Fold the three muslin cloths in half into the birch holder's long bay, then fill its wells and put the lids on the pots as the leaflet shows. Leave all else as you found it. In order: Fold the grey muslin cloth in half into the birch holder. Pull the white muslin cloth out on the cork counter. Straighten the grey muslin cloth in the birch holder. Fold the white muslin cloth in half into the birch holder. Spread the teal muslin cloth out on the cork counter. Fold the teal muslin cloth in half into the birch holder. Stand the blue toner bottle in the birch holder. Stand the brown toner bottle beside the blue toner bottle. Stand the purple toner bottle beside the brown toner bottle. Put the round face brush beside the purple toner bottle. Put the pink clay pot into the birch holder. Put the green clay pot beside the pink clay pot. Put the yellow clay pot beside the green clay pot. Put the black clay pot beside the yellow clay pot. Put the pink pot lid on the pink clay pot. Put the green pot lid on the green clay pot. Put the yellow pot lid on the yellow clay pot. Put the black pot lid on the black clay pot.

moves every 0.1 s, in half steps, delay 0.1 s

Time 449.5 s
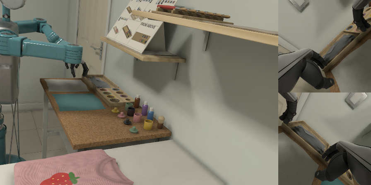C518 R419617640508600505589490545044t515517625i521576626m504576626e429568561 L398617682509600505411510455044t515482624i521424626m504424625e326559725

R460532479493502511500 L462530481495502510500
R465534483495502510500 L467534484495502510500
R469540482495502508500 L471542486495502510500
R477546488496502504500 L479548490
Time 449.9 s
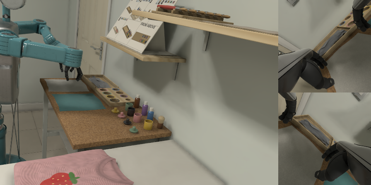C518 R411625635501600501590498544044t515517625i521576626m504576626e428573562 L390625678501600501410502456044t515482624i521424626m504424625e325563726

R485552491 L487550493
R494548496500500502500e496522500 L492548495498500502500e506522498
R498540498 L496542498
R498530498 L500530500500500500500
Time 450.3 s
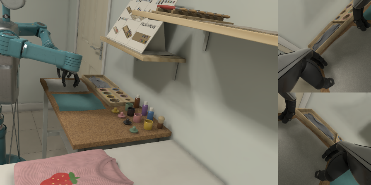C518 R409634634500600500590500543044t515517625i521576626m504576626e428578562 L388634677500600500410500456044t515482624i521424626m504424625e326567726

R498522500 L500522500
R500512500 L500510498
hold
hold
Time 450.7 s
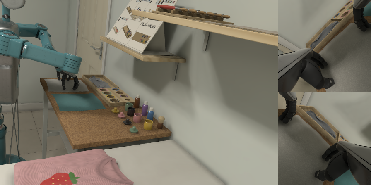C518 R409638634500600500590500544044t515517625i521576626m504576626e427580562 L388637677500600500410500456044t515482624i521424626m504424625e327570725

hold
L500502500
R500504500 L500506500
R500506500 L500508500
R500506500 L500508500
R498508500 L500510500
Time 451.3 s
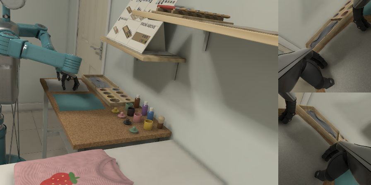C518 R409638634500600501590500544044t515517625i521576626m504576625e427581562 L388638677500600500410500456044t515483624i521424625m504424625e327570725

Li501500500
R500508500
Rt500500499
L498508500
Li501499500
Rt501501500 Lt501499500
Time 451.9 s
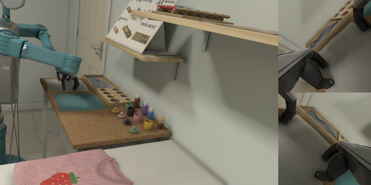C518 R409638634500600501590499544044t515517624i521576626m504576625e427581562 L388638677500600500410500456044t515483624i521424625m504424625e327570725

hold
Lm500500501
R500508500
hold
Rm500501500
Rt501502500
Ri500501500 Li499500500
Rt501502501
hold
R500508500m500500501
Rt501503500i500498500m500499501 Lt501497500i500502500m500502500
R500508500498500500500t500506500i500495500m500493500 Lt500495500i500505500m500505500
R500508500498500502500i500495500m500495500
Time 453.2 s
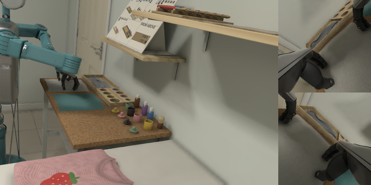C518 R409638634500600501590500544043t515518625i521576625m504576625e427581562 L388638677500600500410501456043t515483624i521425625m504424625e327570725

Ri500495500m500499500 L500508502i500505500m500502500
Rt500506500i500495500 Lt500499500i500505500m500500499
Rt501504499i500499500m500499500 L498506500
R500506500t501510498i500495499m500495499 Lt501494499m500503499
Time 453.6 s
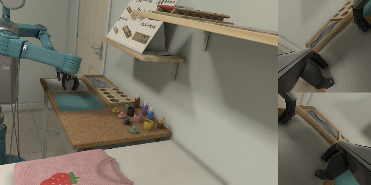C518 R409638634499600500590500544037t515521625i521570626m504576625e427581562 L388638677500600500410500456040t515483625i521430625m504424625e327570725

Rt501516496i500491498m500493499 L500508500t501488498i500505499m500505500
Rt501516496i500490498m500492499 Lt501482496i500509497m500506499
R498508498t501511497i500491498 Lt501484497i500509498m500505499
Rt501507498i500494498m500495499 Lt501490498i500509498m500505499
